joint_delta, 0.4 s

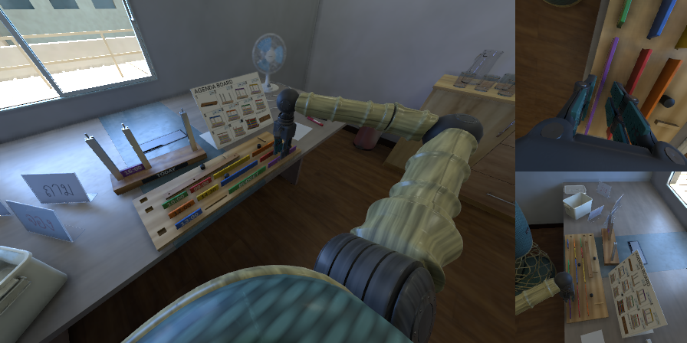R joints 147 85 37 119 -84 -90 -65, 563 -514 62, 1 1 -100, 99 12 1, 28. Torso joints 443. Camera 116 -50 545, 58 -43 -69, -59 -81 0

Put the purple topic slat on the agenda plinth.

R488502488498487513497500
